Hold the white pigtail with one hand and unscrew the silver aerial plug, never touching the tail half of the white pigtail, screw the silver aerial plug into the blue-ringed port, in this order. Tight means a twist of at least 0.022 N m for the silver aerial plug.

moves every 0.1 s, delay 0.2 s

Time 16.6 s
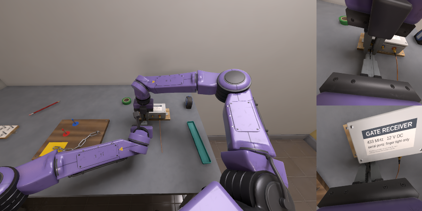C541 R482626362494600500600506498016e564556333 L482626355502553585600500498001e410580268 E469542

R499498499500500537500
R499498499500500532491
R499498499500500521500
hold
R501499500500501504500
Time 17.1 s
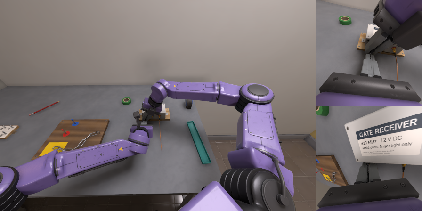C541 R481625361453588501588547498009e584567328 L482626355502553585600500498001e409580268 E469542

R501499500500501500497
R501499500500500495500
R501500500500500489500
R502500500500500479500
R502500500500500471500
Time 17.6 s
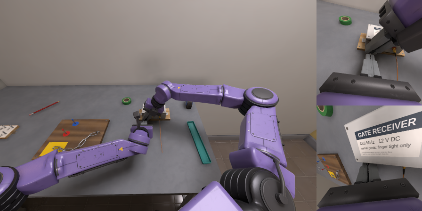C541 R482625361454589501589546498008e584567328 L482626355502553585600500498001e409580268 E469542

R502500500500500464500
R502500500500500461500
R502500500500500460500
R502500501500500460500
R502500501500500461500
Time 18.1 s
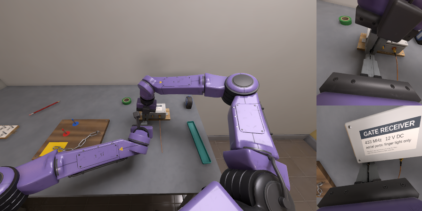C541 R483626361498600500600502498008e562555333 L482626355502553585600500498001e410580268 E469542

R502499501501500462500
R501499501501500468500
R500499501501500476500
R500499501501500486500
hold
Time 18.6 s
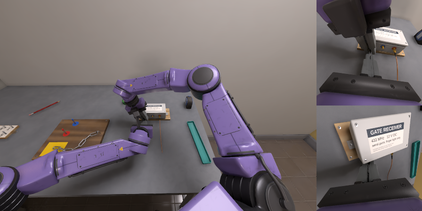C541 R483625361545589498589455498008e532549330 L482626355502553585600500498001e410580268 E469542

hold
hold
hold
R500500501500499502507
R500500501500500505500
R500501500500500514500
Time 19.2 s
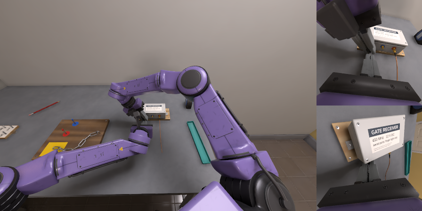C541 R483625361550587499587450498008e528550329 L482626355502553585600500498001e409580268 E469542

R500501499500500525500
R499501499500500540500
R497500499500500551500
R496499499500500559500
R496497499500500560500
